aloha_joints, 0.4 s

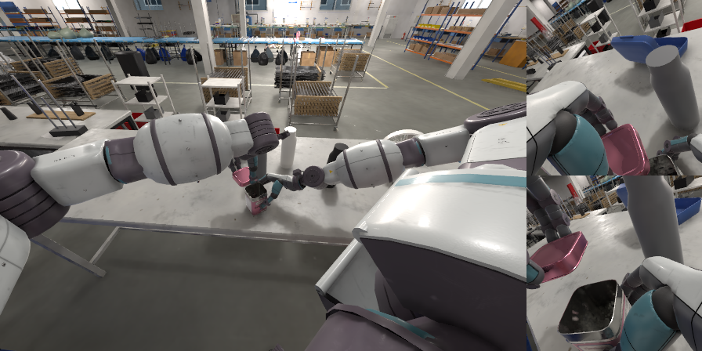R joints 98 93 -130 121 -60 -1 -162, 473 -351 976, 15 79 -60, 96 -26 -10, 69, tips 21 12 154, 30 100 155, 5 104 155. L joints 94 -5 -93 101 50 -99 104, 513 -316 1111, 1 1 -100, -100 -1 -1, 75, tips 22 -9 154, 29 -104 154, 5 -106 154. Torso joints 567. Head -40 43. Camera 93 -53 1553, 56 -47 -68, -65 -76 0
[1.636, -0.080, -1.621, 1.760, 0.869, -1.720, 1.813, 0.63, 0.022, -0.009, 0.154, 0.029, -0.104, 0.154, 0.005, -0.106, 0.154, 1.702, 1.621, -2.267, 2.114, -1.040, -0.014, -2.830, 0.58, 0.021, 0.012, 0.154, 0.030, 0.100, 0.155, 0.005, 0.104, 0.155, 0.567, -0.705, 0.749]

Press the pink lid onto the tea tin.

[1.625, -0.106, -1.648, 1.794, 0.845, -1.656, 1.760, 0.51, 0.023, -0.040, 0.150, 0.029, -0.084, 0.152, 0.006, -0.096, 0.153, 1.671, 1.622, -2.232, 2.116, -1.028, -0.013, -2.840, 0.45, 0.023, 0.034, 0.152, 0.029, 0.087, 0.154, 0.006, 0.095, 0.154, 0.566, -0.705, 0.749]
